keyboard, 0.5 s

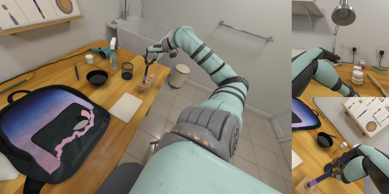R 71 316 510, -11 99 3, -92 -11 36, 4, tips 12 29 104, 20 47 105, 5 46 105. L -457 414 -309, -30 43 85, 91 41 11, 81, tips 13 10 103, 18 -89 104, 3 -89 105. Base. Head -55 43. Camera 533, 14 76 64, 98 -18 0

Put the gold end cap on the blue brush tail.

R> f6 x4 thumb 0 1 -1
